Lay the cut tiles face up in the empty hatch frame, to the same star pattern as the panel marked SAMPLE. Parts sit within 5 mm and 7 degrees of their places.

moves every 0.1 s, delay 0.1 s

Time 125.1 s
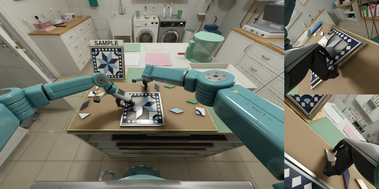C549 R507623376501600500499500600024t517520607i516574607m506544574e557553302 L477621329500600498400500504012t518472607i517435608m507455563e400559289 E500549

L500502502
hold
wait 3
Lt499489495
hold
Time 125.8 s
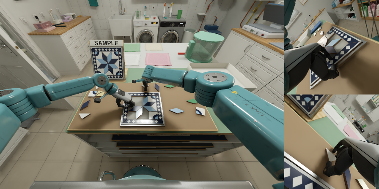C549 R507623376501600500499500600024t517520607i516574607m506544574e557554302 L477622330500600498400500504012t518472607i517435608m507455563e401560289 E500549

hold
hold
Rt500504499i500497500 Lt500492497i502507497
Rt501509499i501491500 Lt500498499i500502499
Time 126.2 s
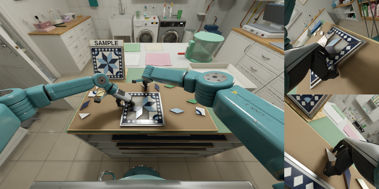C549 R507623376501600500499500600023t517520607i516574607m506544574e557554302 L477622330500600498400500504012t517472607i517435608m507455563e401560289 E500549

Rt501509500i501493501 Lt500501500i500499500
Rt500502499i500498499m500500499 Lt500502500
Rt500505498i501496497m500500497 Lt500503500i500498500
Rt501509496i502491495 Lt500503500i500497500
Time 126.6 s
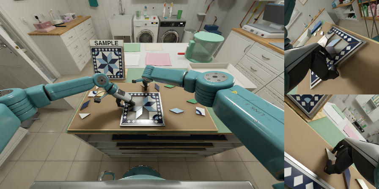C549 R507623376501600500499500600016t517525607i517569608m506544573e557554302 L477621330500600498400500504014t517473607i517434608m507455563e401559289 E500549

Rm500500497 Lt499503500i499496500
Rt501511496i502490496m500500497 Lm500501505
Rm500500497 Lt500501500m500500506
Rm500500497 Lm500500506
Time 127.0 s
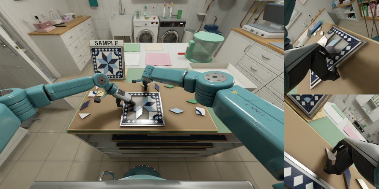C549 R507623376501600500499500600016t518525606i518569607m506544569e557554302 L477621330500600498400500504019t516477607i517430608m507456565e401559289 E500549

Rm500500497 L500499500m500500506
R500500500 L500492500
R500498500m500500497 L499486501m500501504
R500492500 L495483502500497500500
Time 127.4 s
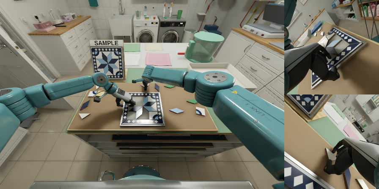C549 R507623376501600500499500600016t518526606i518569607m506544566e557554302 L477619330500600498400500504019t517477607i517430608m507456572e401559289 E500549

R500487499 L490485505500492500500
R499484497500497500500m500501498 L481491509500486500500e484489492
R497484493500493500500 L472497512500480500500
R493486486500486500500 L465499515500474500500
